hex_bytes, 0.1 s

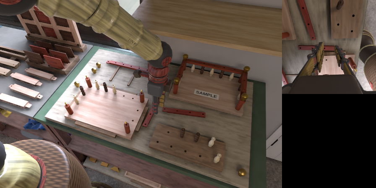R 36 670 479, 0 100 1, -37 1 -93, 32. Camera 1623, -4 77 63, 100 5 0

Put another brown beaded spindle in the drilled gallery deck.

914859816800800800C18
